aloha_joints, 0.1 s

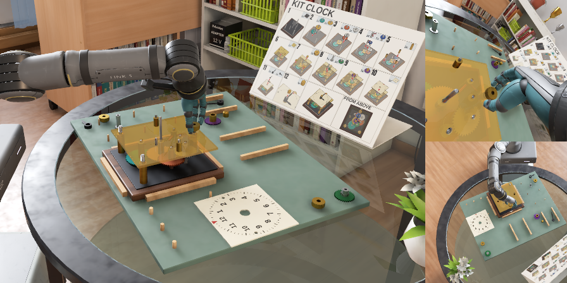R joints 35 65 66 40 -22 80 -70, 613 -34 103, 1 0 -100, 36 93 0, 33, tips 12 16 104, 20 62 105, 5 62 105. Torso joints 229. Base. Camera 574 -1083 649, 7 87 -49, 100 -6 3
[0.610, 1.143, 1.150, 0.693, -0.384, 1.404, -1.223, 0.41, 0.012, 0.016, 0.104, 0.020, 0.062, 0.105, 0.005, 0.062, 0.105, 0.229, 0.000, 0.000, 0.000]

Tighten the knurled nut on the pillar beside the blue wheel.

[0.548, 1.183, 1.144, 0.571, -0.391, 1.503, -1.296, 0.41, 0.013, 0.016, 0.104, 0.020, 0.062, 0.105, 0.005, 0.062, 0.105, 0.229, 0.000, 0.000, 0.000]
